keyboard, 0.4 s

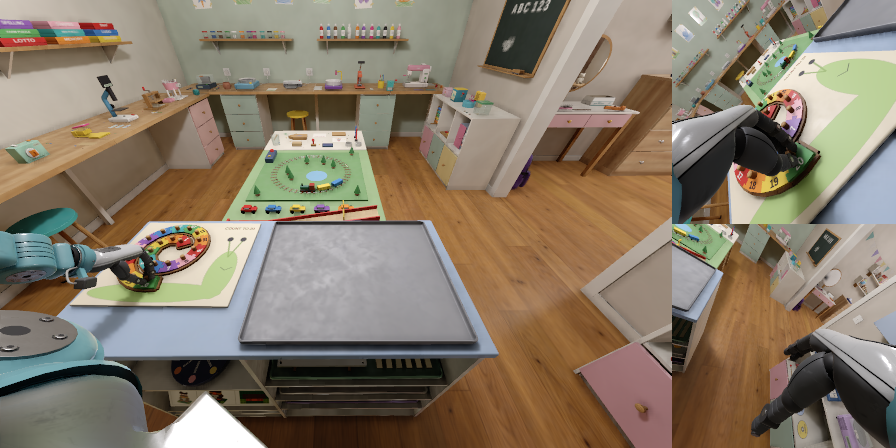R 521 177 -139, 0 100 0, 49 0 87, 96, tips 15 -12 123, 21 106 124, 4 106 125. L -503 490 355, 0 100 1, -17 1 -98, 3, tips 16 -38 125, 25 -55 126, 7 -56 126. Base. Head 29 41. Camera 528, 0 65 76, 100 0 0

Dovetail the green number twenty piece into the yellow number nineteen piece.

L> f1 thumb -1 9 2 index 1 -6 2 middle 0 -5 2
